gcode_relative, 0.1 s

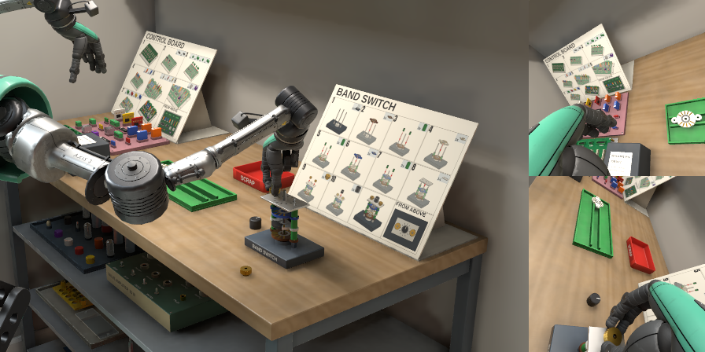R 348 -618 974, 0 0 -100, 82 57 0, 15, tips 17 33 124, 24 62 124, 7 63 125, -10 42 56, -22 41 51. L 506 -67 1127, 0 0 -100, -100 0 0, 96, tips 15 12 123, 21 -106 124, 4 -106 125, -13 -107 122, -28 -104 102. Base. Camera -989 -1151 1525, 87 36 -34, 39 -92 1

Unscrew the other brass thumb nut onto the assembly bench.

T1 G91 G1 X0.7 Y0.5 Z-0.9 A-0.2 B0.2 C-11.8 S16.5
T1 M100 (thumb) -0.2 -1.0 0.1
T1 M100 (index) -0.2 1.8 0.0
T1 M100 (middle) -0.1 1.5 0.3
